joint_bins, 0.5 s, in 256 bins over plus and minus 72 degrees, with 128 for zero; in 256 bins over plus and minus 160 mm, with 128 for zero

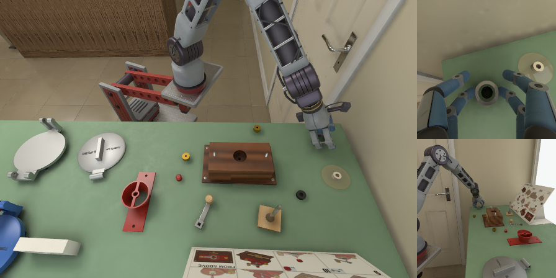R joints 22 30 103 50 22 17, 968 -179 39, 58 9 -81, 15 -99 0, 58, tips 19 -37 147, 18 37 147, -18 29 149, -18 -28 149. Torso joints 300. Camera 808 -699 593, -29 50 -81, 89 45 -4

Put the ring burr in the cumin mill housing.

128 125 126 118 132 138 116 128 128 128 128 128 128 128 128 128 128 128 128 128
